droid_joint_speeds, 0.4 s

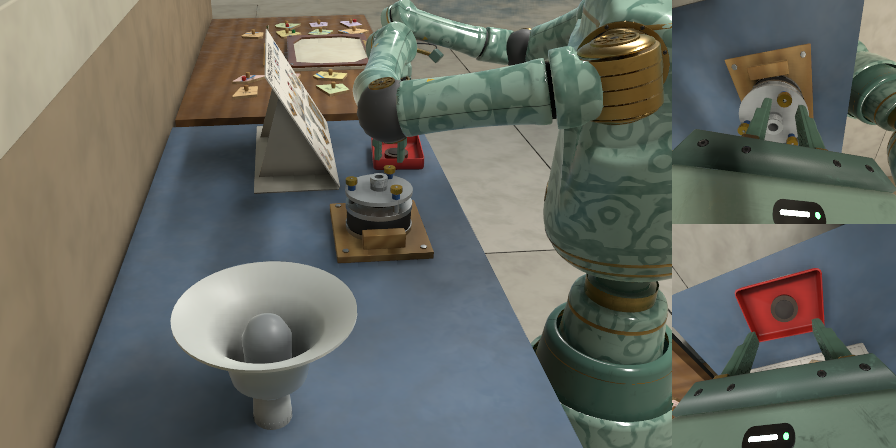R joints 57 41 -37 86 108 -137 56, 536 -340 125, 0 0 -100, -35 94 0, 75. L joints 84 9 -83 90 116 -117 -149, 457 -15 149, 0 0 -100, -100 -5 0, 34. Torso joints 311. Base. Camera 86 1215 688, 32 -82 -47, -93 -36 -1

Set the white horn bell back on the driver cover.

[0.00, 0.00, 0.00, 0.00, 0.00, 0.00, 0.00, 0.32, 0.54, 0.49, -0.15, 0.43, 0.49, 0.10, 1.34, 0.26, 0.000, 0.000, 0.000, 0.000]
